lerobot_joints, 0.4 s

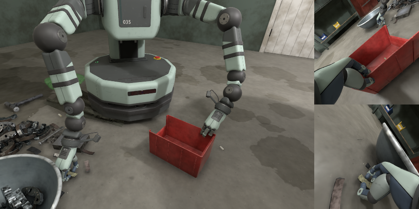R joints 78 21 19 73 20 33 10, 497 -336 13, -1 0 -100, 83 -56 0, 6, tips 14 25 90, 15 51 91, 5 37 55, -8 35 49. L joints 89 24 11 68 -30 -20 -63, 520 202 110, -18 -12 -98, -60 80 1, 0, tips 13 -30 104, 20 -42 105, 5 -43 104, -8 -35 49. Torso joints 137. Camera 1000 -190 603, -80 29 -52, 32 95 4
{"right_j1.pos": 77.6, "right_j2.pos": 21.5, "right_j3.pos": 19.2, "right_j4.pos": 73.2, "right_j5.pos": 19.7, "right_j6.pos": 33.4, "right_j7.pos": 10.0, "right_grip.pos": 8, "right_thumb_x.pos": 14.5, "right_thumb_y.pos": 25.2, "right_thumb_z.pos": 90.3, "right_index_x.pos": 15.4, "right_index_y.pos": 50.7, "right_index_z.pos": 91.1, "right_middle_x.pos": 5.4, "right_middle_y.pos": 37.2, "right_middle_z.pos": 54.6, "right_ring_x.pos": -8.4, "right_ring_y.pos": 35.4, "right_ring_z.pos": 48.5, "left_j1.pos": 89.0, "left_j2.pos": 24.2, "left_j3.pos": 10.9, "left_j4.pos": 67.6, "left_j5.pos": -30.4, "left_j6.pos": -19.6, "left_j7.pos": -63.2, "left_grip.pos": 0, "left_thumb_x.pos": 12.8, "left_thumb_y.pos": -30.3, "left_thumb_z.pos": 104.3, "left_index_x.pos": 20.5, "left_index_y.pos": -41.6, "left_index_z.pos": 105.4, "left_middle_x.pos": 5.5, "left_middle_y.pos": -42.6, "left_middle_z.pos": 104.4, "left_ring_x.pos": -8.4, "left_ring_y.pos": -34.9, "left_ring_z.pos": 49.1, "t1.pos": 136.9}

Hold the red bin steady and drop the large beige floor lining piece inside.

{"right_j1.pos": 82.5, "right_j2.pos": 22.5, "right_j3.pos": 19.6, "right_j4.pos": 81.3, "right_j5.pos": 23.0, "right_j6.pos": 36.6, "right_j7.pos": 11.6, "right_grip.pos": 0, "right_thumb_x.pos": 14.6, "right_thumb_y.pos": 27.9, "right_thumb_z.pos": 88.8, "right_index_x.pos": 16.0, "right_index_y.pos": 47.8, "right_index_z.pos": 89.7, "right_middle_x.pos": 5.4, "right_middle_y.pos": 36.8, "right_middle_z.pos": 54.9, "right_ring_x.pos": -8.4, "right_ring_y.pos": 34.7, "right_ring_z.pos": 49.0, "left_j1.pos": 89.0, "left_j2.pos": 24.2, "left_j3.pos": 10.9, "left_j4.pos": 67.6, "left_j5.pos": -30.4, "left_j6.pos": -19.6, "left_j7.pos": -63.2, "left_grip.pos": 0, "left_thumb_x.pos": 13.6, "left_thumb_y.pos": -39.0, "left_thumb_z.pos": 101.7, "left_index_x.pos": 18.7, "left_index_y.pos": -36.3, "left_index_z.pos": 103.6, "left_middle_x.pos": 5.2, "left_middle_y.pos": -40.7, "left_middle_z.pos": 103.6, "left_ring_x.pos": -8.4, "left_ring_y.pos": -35.0, "left_ring_z.pos": 49.0, "t1.pos": 136.8}
